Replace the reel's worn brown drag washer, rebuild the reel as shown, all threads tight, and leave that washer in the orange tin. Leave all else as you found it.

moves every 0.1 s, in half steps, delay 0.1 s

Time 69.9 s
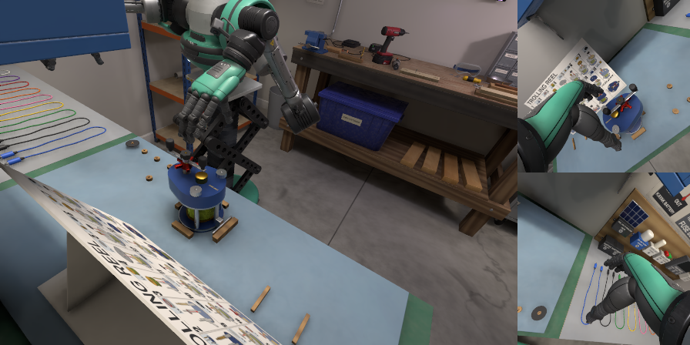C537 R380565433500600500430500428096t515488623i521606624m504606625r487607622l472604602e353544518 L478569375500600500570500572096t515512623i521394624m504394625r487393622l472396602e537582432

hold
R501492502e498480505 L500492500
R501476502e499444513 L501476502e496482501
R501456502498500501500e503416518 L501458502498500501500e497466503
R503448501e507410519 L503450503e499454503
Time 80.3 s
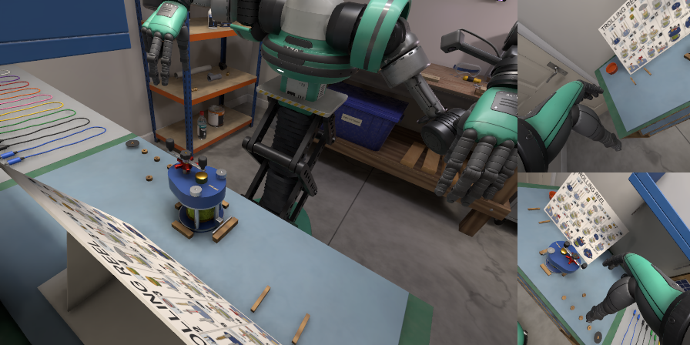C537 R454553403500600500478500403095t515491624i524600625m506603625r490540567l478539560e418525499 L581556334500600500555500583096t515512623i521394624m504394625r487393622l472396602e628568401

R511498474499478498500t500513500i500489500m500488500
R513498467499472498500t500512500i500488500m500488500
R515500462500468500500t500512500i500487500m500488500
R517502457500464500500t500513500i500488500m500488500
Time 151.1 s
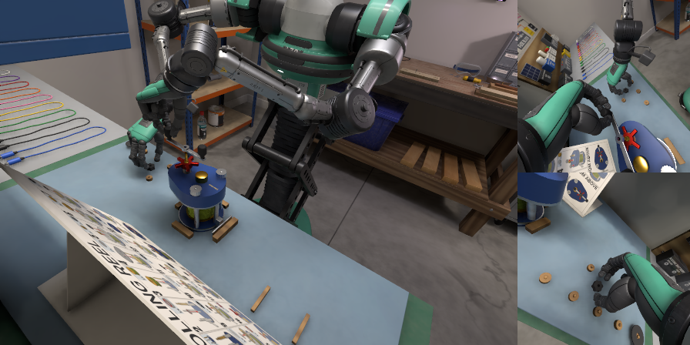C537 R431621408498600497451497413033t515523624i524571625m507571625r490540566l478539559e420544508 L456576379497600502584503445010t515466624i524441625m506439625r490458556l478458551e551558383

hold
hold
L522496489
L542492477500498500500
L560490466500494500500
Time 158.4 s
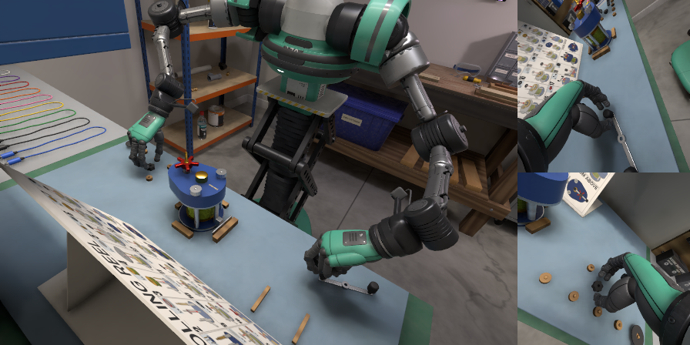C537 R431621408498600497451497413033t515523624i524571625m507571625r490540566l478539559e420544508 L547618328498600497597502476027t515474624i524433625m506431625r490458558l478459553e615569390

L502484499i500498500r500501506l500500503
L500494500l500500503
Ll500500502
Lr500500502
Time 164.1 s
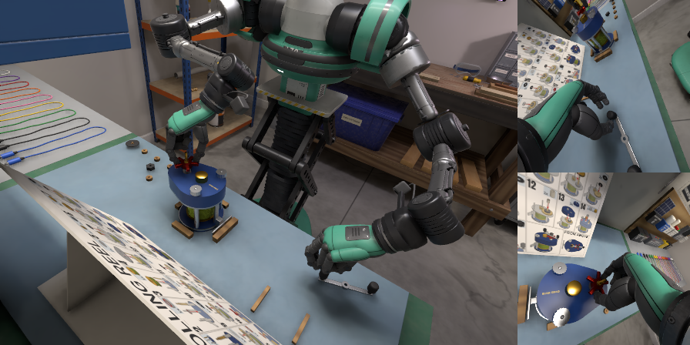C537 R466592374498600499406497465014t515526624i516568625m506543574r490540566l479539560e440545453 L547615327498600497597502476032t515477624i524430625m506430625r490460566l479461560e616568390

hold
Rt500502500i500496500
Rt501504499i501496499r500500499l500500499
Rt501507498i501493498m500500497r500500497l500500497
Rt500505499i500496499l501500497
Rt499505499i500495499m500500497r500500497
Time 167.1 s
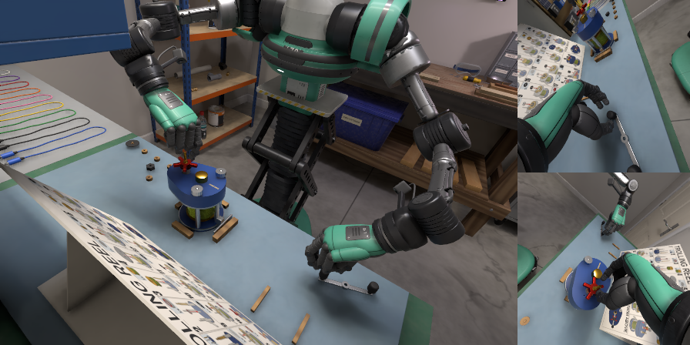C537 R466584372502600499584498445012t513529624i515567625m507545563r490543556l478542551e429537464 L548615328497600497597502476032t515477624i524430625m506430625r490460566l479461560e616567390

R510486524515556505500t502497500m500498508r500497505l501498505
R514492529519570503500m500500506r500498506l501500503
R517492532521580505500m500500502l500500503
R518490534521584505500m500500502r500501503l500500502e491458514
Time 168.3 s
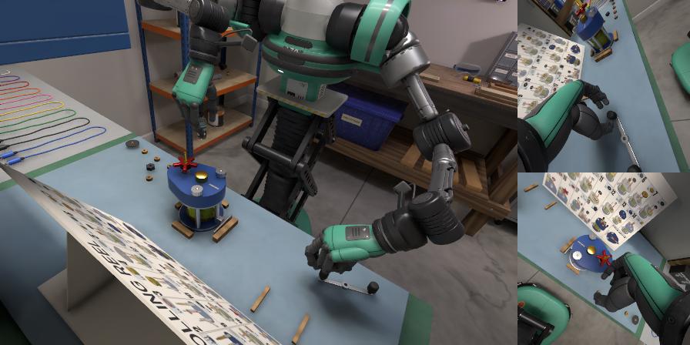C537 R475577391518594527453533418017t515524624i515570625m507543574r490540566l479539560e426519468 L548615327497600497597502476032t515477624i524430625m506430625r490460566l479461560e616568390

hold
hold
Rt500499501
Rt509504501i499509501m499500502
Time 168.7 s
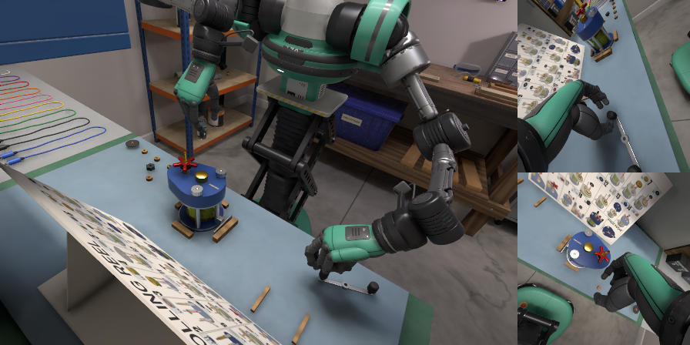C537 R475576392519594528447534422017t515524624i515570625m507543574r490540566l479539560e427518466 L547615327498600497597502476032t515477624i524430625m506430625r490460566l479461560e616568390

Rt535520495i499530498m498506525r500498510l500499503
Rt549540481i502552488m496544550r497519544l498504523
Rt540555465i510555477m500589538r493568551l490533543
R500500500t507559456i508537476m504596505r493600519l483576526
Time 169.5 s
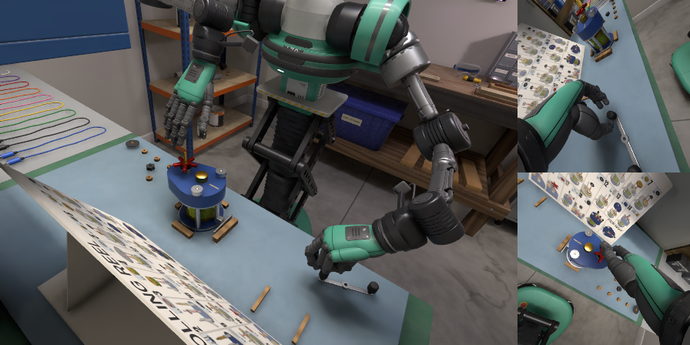C537 R475576392519594528447534422029t563600575i526641600m505647609r483637605l462617592e427518466 L548615327498600497597502476032t515477624i524430625m506430625r490460566l479461560e616568390

Rt487488516i502480515m500410505r504432511l504466513
Rt479482516i502476516m501400460r507404476l513429496
Rt477486510m501438441r506427443l515430465
Rt484491503r503472446l504460452
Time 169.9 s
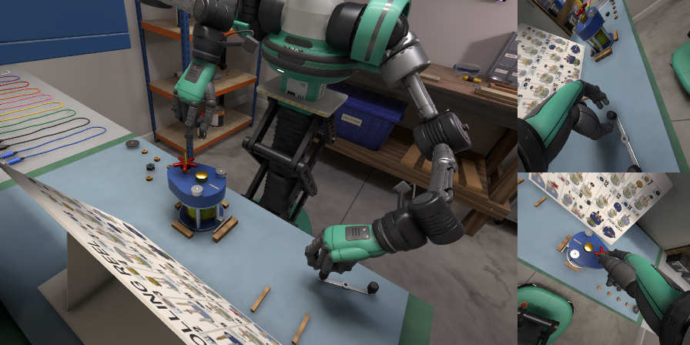C537 R475576392519594528447534422000t544586593i529618617m505544594r489548600l473558598e427518466 L548615327498600497597502476032t515477624i524430625m506430625r490460566l479461560e616568390

Rt493496501i500494503m500499487l506492468
Rt498498499m500500494r500501492
R500500500t500498500m500501495l501501496
R503512497502500499500t500498500
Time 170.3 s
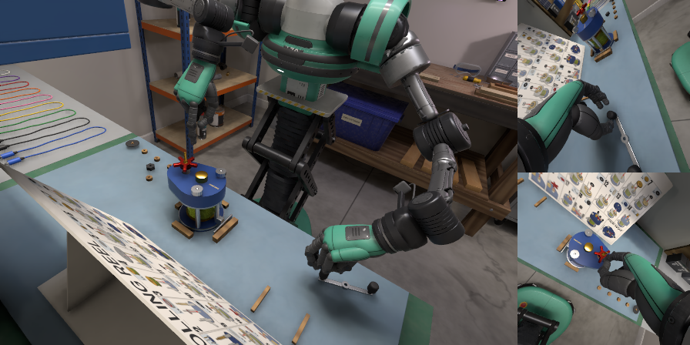C537 R475576392519594528447534422000t533580594i529611621m505539566r490538559l478537556e427518466 L548615327498600497597502476032t515477624i524430625m506430625r490460566l479461560e616568390

R508526493
R509536490
R508540488501498497500
R505538491
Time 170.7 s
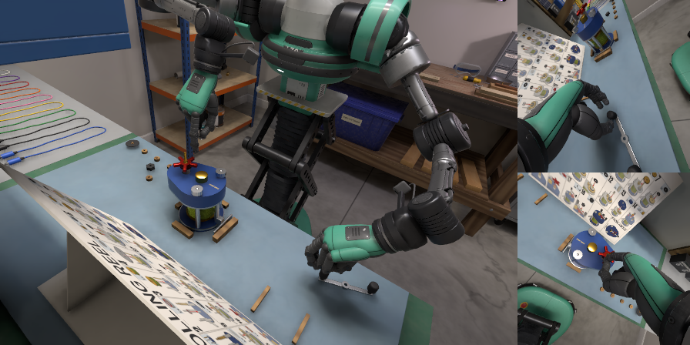C537 R476581391520594529448535422000t533578594i529610621m505540564r490538558l478537554e428520464 L548615327498600497597502476032t515477624i524430625m506430625r490460566l479461560e616568390

R503530497500500500500
R503518501
hold
hold
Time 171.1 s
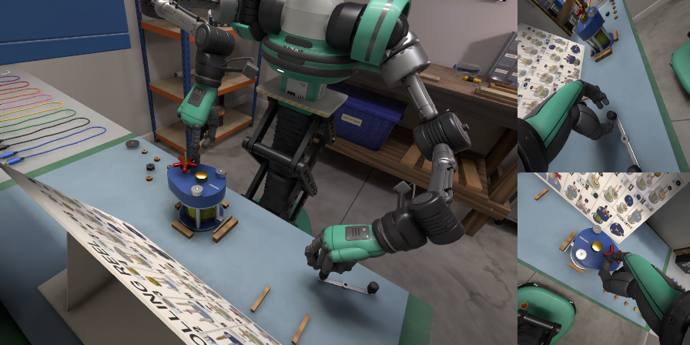C537 R477588390520593530448536422000t533578594i529610621m505540564r490538558l478537554e429524463 L547615327498600497597502476032t515477624i524430625m506430625r490460566l479461560e616568390

hold
R488498507498500501500
R475496514497500503500
R467494515500500500500
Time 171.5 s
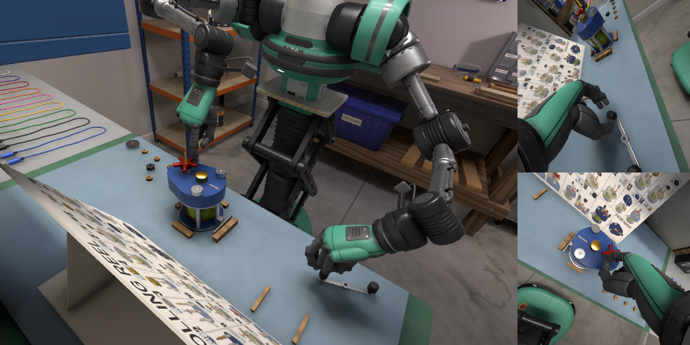C537 R475588391520594529448535422000t533578594i529610621m505540564r490538558l478537554e428524464 L548615327497600497597502476032t515477624i524430625m506430625r490460566l479461560e616568390

R464494508505502496500i499500500
R463494493509502494500
R465494482512500493500i498501500
R472492472513500490500i498502499e510494481
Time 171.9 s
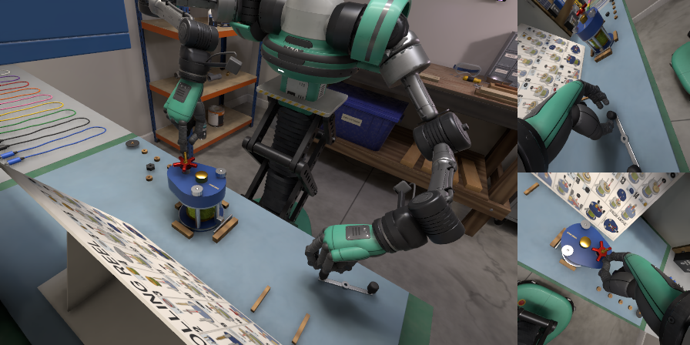C537 R469587392522592532449538423000t533578594i530608622m505540564r490538558l478537554e426524467 L548615328497600497597502476032t515477624i524430625m506430625r490460566l479461560e616568390

R480492465513500490500i499503499
R491492461512502493500i499505498
R504492462510502494500
R515496468507500495500i501505498
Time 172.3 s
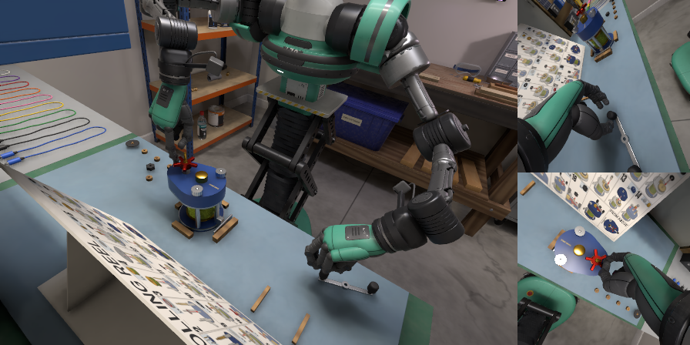C537 R465585384528586542452550429000t533578594i527608622m505540564r490538558l478537554e430524461 L547615328498600497597502476032t515477624i524430625m506430625r490460566l479461560e616568389

R525498475i502504499
R531500486496500501500
R535502497493500505500i503501499
R537504511490498506500i503499500
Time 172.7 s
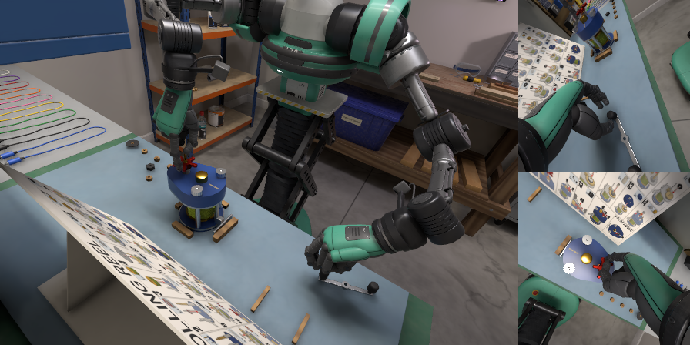C537 R470585380529586543452551429000t533578594i527614620m505540564r490538558l478537554e434524455 L547615327498600497597502476032t515477624i524430625m506430625r490460566l479461560e616568389

R535504523486498508500i503498500
R525506531485500510500i503497501
R517506536487500510500e484490524
R507506538488500507500e481488529
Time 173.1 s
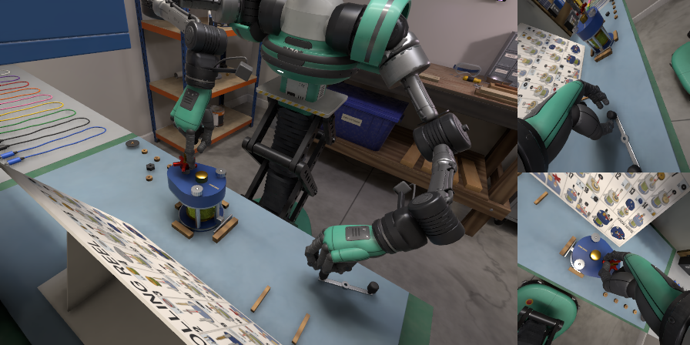C537 R476586384523591534449541424000t533578594i530614619m505540564r490538558l478537554e432523458 L548615327497600497597502476032t515477624i524430625m506430625r490460566l479461560e616568389

R496504538491500506500e480494531
R483504533495500504500i498496502
R473500524
R466498511506500498500i497495502
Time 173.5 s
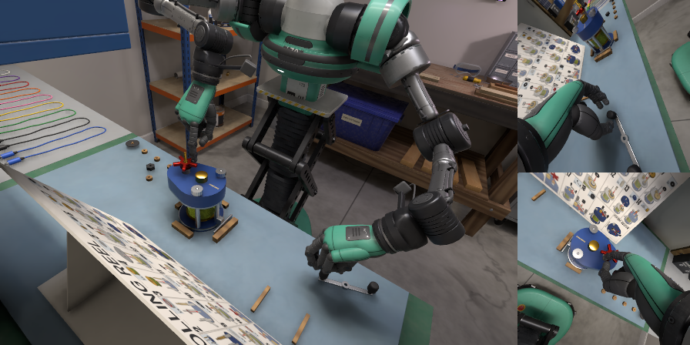C537 R475587391519594528448534422000t533578594i532613620m505540564r490538558l478537554e428522464 L548615327497600497597502476032t515477624i524430625m506430625r490460566l479461560e616568390

R463496499509500494500i497495502
R464494486512502493500i497498501
R467492476513502490500i497500500
R477492468513500490500i497503500
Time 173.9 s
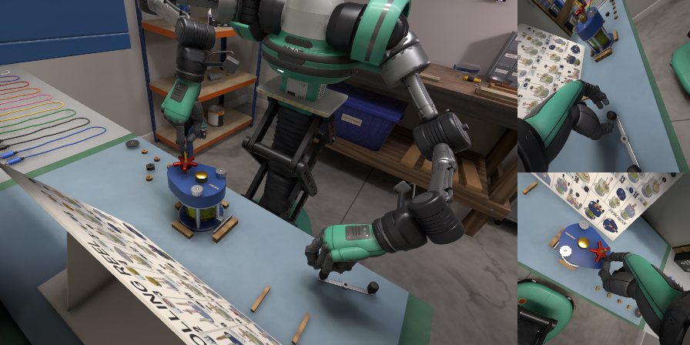C537 R467586390523591534449541425000t533578594i529605623m505540564r490538558l478537554e426522467 L548615328497600497597502476032t515477624i524430625m506430625r490460566l479461560e616568390

R485492463513500490500i498503499
R498492462512500493500i499504499
R509494464509500494500i501503499
R521496470i502505499
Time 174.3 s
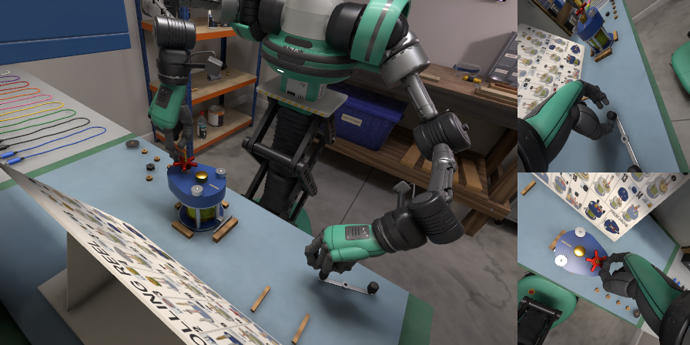C537 R465584384528586542452551429000t533578594i526605623m505540564r490538558l478537554e430523460 L547615328498600497597502476032t515477624i524430625m506430625r490460566l479461560e616568390

R529498480498500501500i502504498
R536500492495500504500i503504498e509492490
R538502504491500506500i503503498e503490497
R536504516488498507500i504502499e493492509
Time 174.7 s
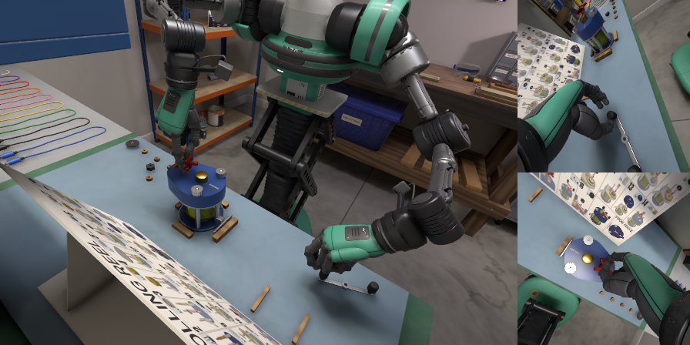C537 R471584380528586542451551429000t533578594i527611621m505540564r490538558l478537554e434523455 L547615327498600497597502476032t515477624i524430625m506430625r490460566l479461560e616568390

R530506527486498508500
R523508536486500508500i503499501
R511506539487500510500i501497501
R500506539490500508500
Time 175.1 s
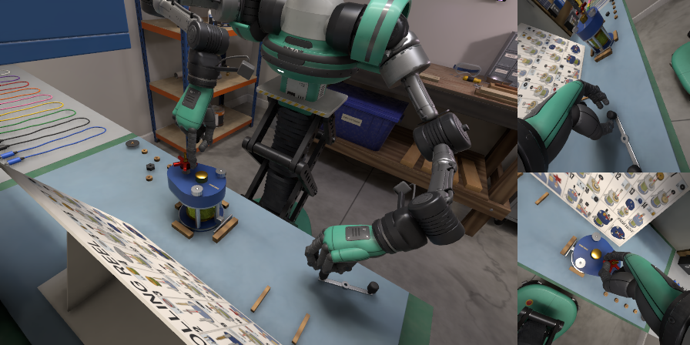C537 R476586384523591534449541424000t533578594i530615619m505540564r490538558l478537554e432522458 L548615327497600497597502476032t515477624i524430625m506430625r490460566l479461560e616568390

R490504534493500505500i499494502
R478500526i498495502
R469498519
R464496506505500496500i497496502
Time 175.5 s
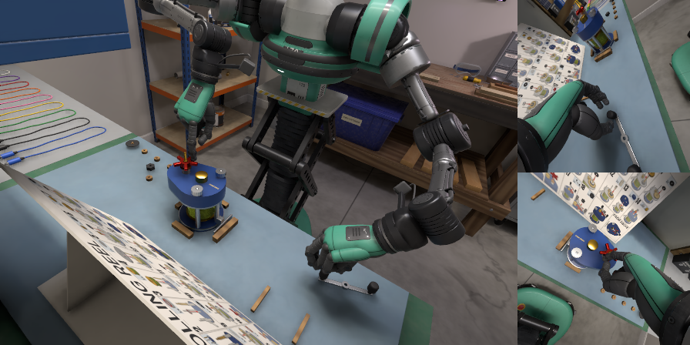C537 R474586391519594529448535422000t533578594i532611620m505540564r490538558l478537554e427522465 L548615327497600497597502476032t515477624i524430625m506430625r490460566l479461560e616568390

R463494493510500494500
R465494482514502492500i497499501
R472494472515502490500i497502500e513496478
R482492464513500490500
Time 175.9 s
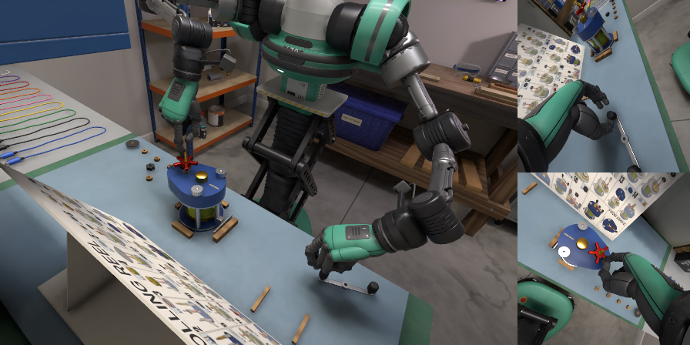C537 R467585390524590536450543425000t533578594i529605623m505540564r490538558l478537554e427522467 L548615328497600497597502476032t515477624i524430625m506430625r490460566l479461560e616568390

R491492461512500493500i499502499
R504494462510500494500
R515496466507500495500i501503499
R525498475i502506498
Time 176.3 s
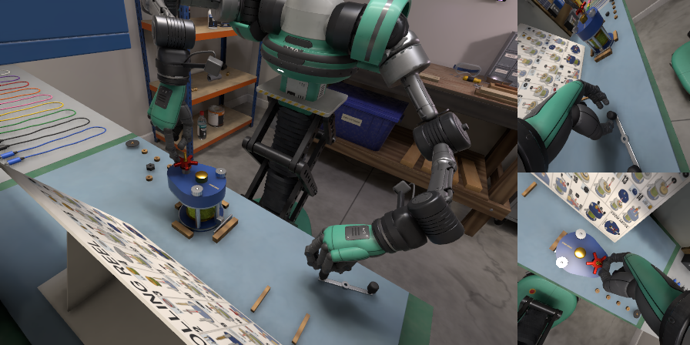C537 R466584382529585544452552429000t533578594i526604623m505540564r490538558l478537554e431522459 L547615328498600497597502476032t515477624i524430625m506430625r490460566l479461560e616567390

R533500487496500501500i503506498
R539502500491500506500i503506498
R539504511488500507500i503503498
R533504524486498508500i504501499
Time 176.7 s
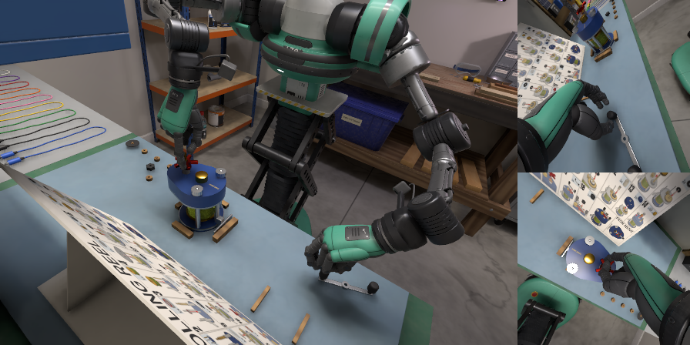C537 R471584380528586542451550429000t533578594i527612621m505540564r490538558l478537554e434522455 L547615327498600497597502476032t515477624i524430625m506430625r490460566l479461560e615567390

R526506533486498508500
R517506536487500510500e481490527
R507506538488500509500e482488526
R495504536491500506500i500496501
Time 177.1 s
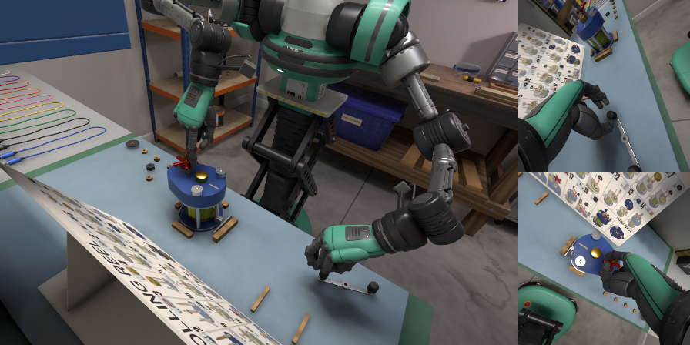C537 R477586386521593532448538423000t533578594i531616618m505540564r490538558l478537554e431521459 L547615327498600497597502476032t515477624i524430625m506430625r490460566l479461560e616568390

R482502531495500504500i499496502
R472500522500500500500i498496502
R467498513503500497500i497496502
R463496499509500494500i497494503
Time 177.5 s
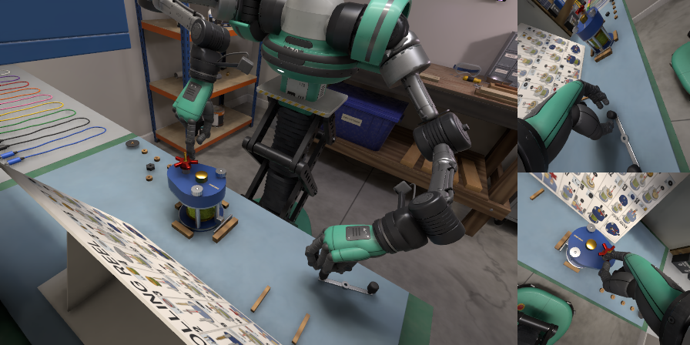C537 R473586392520594529448535422000t533578594i532612620m505540564r490538558l478537554e427520466 L548615327497600497597502476032t515477624i524430625m506430625r490460566l479461560e616568390

R463494487512502493500i497495502
R468492474514502492500i497498501 L500500500
R476492466514500492500i497501500
R487492462513500490500i497502500
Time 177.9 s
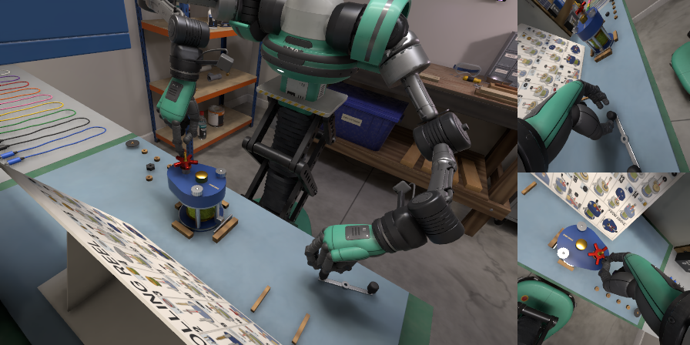C537 R466585389525590537450544425000t533578594i529603623m505540564r490538558l478537554e427521466 L548615328498600497597502476032t515477624i524430625m506430625r490460566l479461560e616568390

R494492464512500491500
R499494477
Ri501504498
Ri502505498
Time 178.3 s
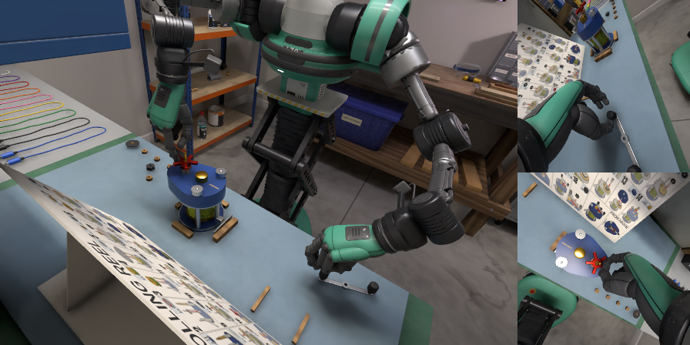C537 R465583383529586543453552429000t533578594i525604624m505540564r490538558l478537554e431522459 L548615327498600497597502476032t515477624i524430625m506430625r490460566l479461560e616568390

hold
R502500499500500500500i503507497
R501490497i504507497
R499472498i504507497e502480499
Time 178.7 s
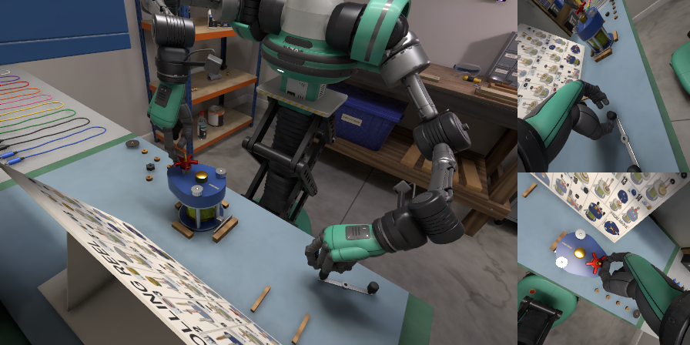C537 R465583383529586543452552429000t533578594i527608622m505540564r490538558l478537554e431522459 L548615328498600497597502476032t515477624i524430625m506430625r490460566l479461560e616568390

R499456498498500501500
R501452497495502504500i502501500
R503466492488504509500i499497501
R504490483477508518500i499496502
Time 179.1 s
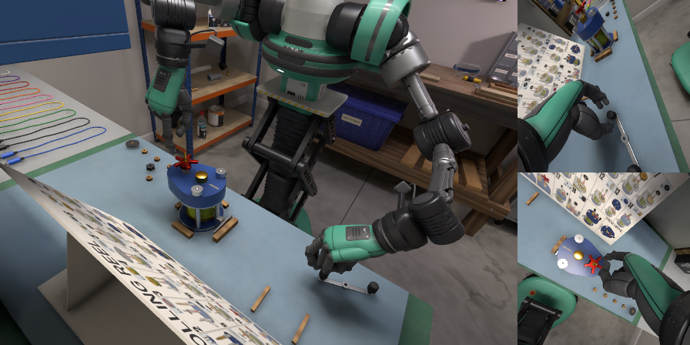C537 R465576382528587541451550428000t533578594i530614620m505540564r490538558l478537554e431518460 L548615327498600497597502476032t515477624i524430625m506430625r490460566l479461560e616567390

R505510474466512528500i499497501
R507522469458514534500
R507524469456514535500
R508518476463510527500
